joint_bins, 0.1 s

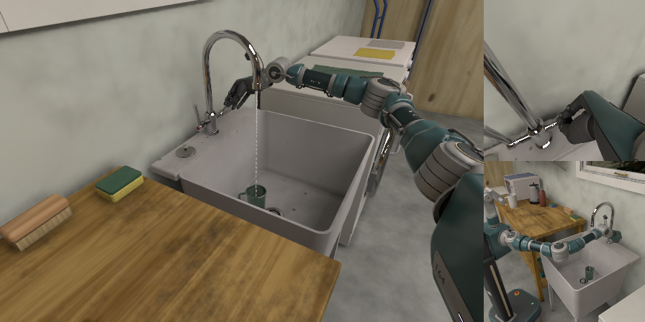R joints 107 86 -100 66 -92 43 -121, 575 -657 394, 61 33 -72, 45 -89 -3, 1, tips 14 44 122, 22 50 125, 2 71 128, -12 47 121, -27 50 110. Torso joints 507. Camera 383 299 812, 13 -81 -57, -99 -14 -2

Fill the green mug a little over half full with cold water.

128 128 128 128 128 128 128 0 128 128 128 128 128 128 128 128 128 128 128 128 128 128 128 128
